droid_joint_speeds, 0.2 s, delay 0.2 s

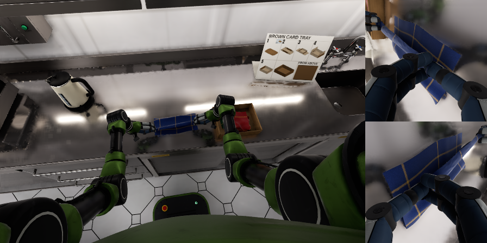R joints 8 14 70 11 -86 -92, 554 -159 60, 8 77 -63, 9 62 78, 0, tips 0 -5 146, 12 2 147, -12 4 147. L joints 2 12 71 15 -84 -88, 544 97 59, 7 -81 -58, -7 57 -82, 0, tips 0 7 145, 12 -1 147, -12 -3 147. Torso joints 840. Base. Camera 99 -10 928, 48 -7 -88, -15 -99 0

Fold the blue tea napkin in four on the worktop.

[0.00, 0.06, -0.06, -0.01, -0.10, 0.04, 1.00, 0.000, 0.000, 0.000, 0.000, 0.000, 0.000, 0.000, 0.000, 0.000, 0.01, 0.04, -0.05, 0.00, -0.09, 0.06, 1.00, 0.000, 0.000, 0.000, 0.000, 0.000, 0.000, 0.000, 0.000, 0.000, 0.000, 0.000, 0.000, 0.00]
